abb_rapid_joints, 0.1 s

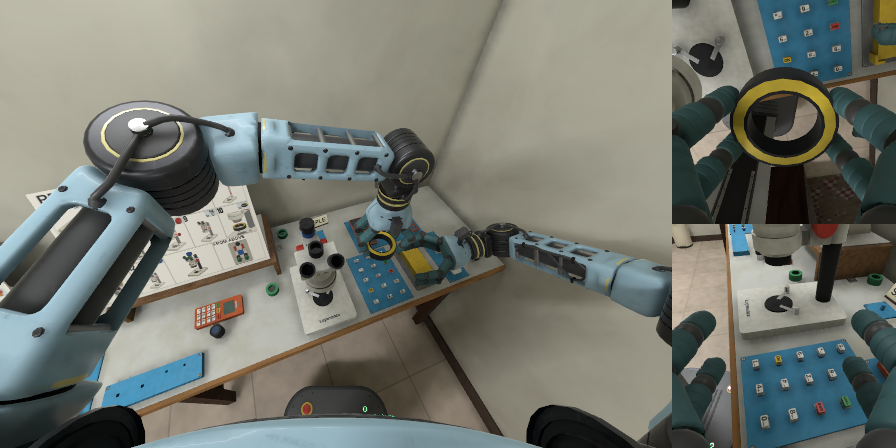R joints 66 62 -101 78 -12 72 148, 430 -203 952, -11 96 -26, 99 12 1, 88, tips 19 -52 131, 19 52 131, -19 52 131, -19 -52 131. L joints 106 -5 -105 77 -71 79 -5, 422 -104 1044, -1 1 -100, 12 -99 -2, 55, tips 18 36 131, 19 -36 131, -19 -35 131, -19 36 131. Torso joints 764. Base. Head 0 50. Camera 131 -4 1460, 64 0 -77, 0 -100 0
T_ROB_R: MoveAbsJ [65.5,62.2,-100.8,78.1,-12.1,71.6,148.0], vmax, fine, tool0;
T_ROB_R: g_MoveTo 87.6;
T_ROB_R: Set_thumb [18.6,-52.1,131.2];
T_ROB_R: Set_index [18.6,51.7,131.0];
T_ROB_R: Set_middle [-18.6,51.7,131.2];
T_ROB_R: Set_ring [-18.6,-51.7,131.0];
T_ROB_L: MoveAbsJ [105.6,-5.3,-104.9,76.8,-70.6,79.0,-5.1], vmax, fine, tool0;
T_ROB_L: g_MoveTo 55.4;
T_ROB_L: Set_thumb [18.5,35.8,130.6];
T_ROB_L: Set_index [18.6,-35.9,131.1];
T_ROB_L: Set_middle [-18.6,-35.3,130.9];
T_ROB_L: Set_ring [-18.6,36.4,130.9];
Set_torso [764.4];
Set_base [0.0,0.0,0.0];
Set_head [-0.1,49.9];

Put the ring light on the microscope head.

T_ROB_R: MoveAbsJ [65.2,62.0,-100.9,78.2,-11.8,71.4,148.1], vmax, fine, tool0;
T_ROB_R: g_MoveTo 87.7;
T_ROB_R: Set_thumb [18.6,-52.2,131.2];
T_ROB_R: Set_index [18.6,52.0,131.0];
T_ROB_R: Set_middle [-18.6,52.0,131.2];
T_ROB_R: Set_ring [-18.6,-52.0,130.9];
T_ROB_L: MoveAbsJ [100.1,-8.1,-109.2,75.4,-74.6,73.4,-3.7], vmax, fine, tool0;
T_ROB_L: g_MoveTo 40.6;
T_ROB_L: Set_thumb [18.6,22.5,128.4];
T_ROB_L: Set_index [19.6,-15.9,127.1];
T_ROB_L: Set_middle [-17.6,-14.2,126.0];
T_ROB_L: Set_ring [-17.6,17.4,127.3];
Set_head [-0.2,49.9];
